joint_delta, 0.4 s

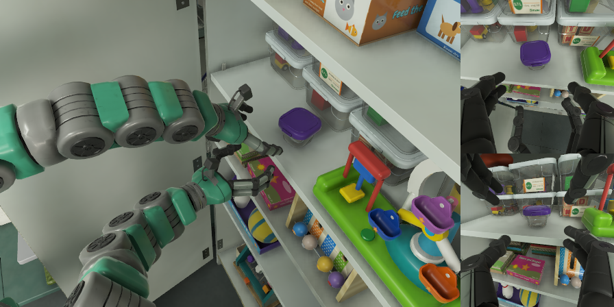R joints -34 1 18 33 31 -23 38, 702 -41 36, 100 -4 -5, -4 -100 0, 86, tips 0 -52 146, 12 51 147, -12 51 147. L joints -17 6 -6 16 -5 16 104, 729 -35 104, 77 -9 -63, -19 -98 -10, 101, tips 0 59 146, 12 -59 146, -12 -59 147. Camera 274 -428 676, 47 50 -73, 73 -69 0

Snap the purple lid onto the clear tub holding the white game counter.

done
